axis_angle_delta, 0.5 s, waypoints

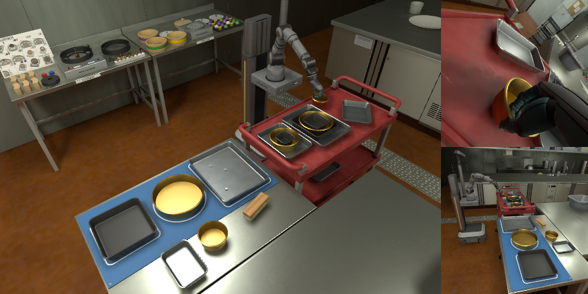R 545 -119 907, -8 -2 -100, 100 -2 -8, 0, tips 15 28 106, 18 39 99, 4 39 94. Base. Camera 1589 -1556 1990, -63 42 -66, 59 81 -5

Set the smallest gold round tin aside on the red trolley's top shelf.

position: 0.1 0.0 -1.5; rotation: 0.03 -0.96 0.29 3.5; thumb: -0.1 3.1 -1.5; index: -0.2 -1.1 -0.7; middle: 0.0 -0.6 -0.4
base: 0.0 0.0 0.0
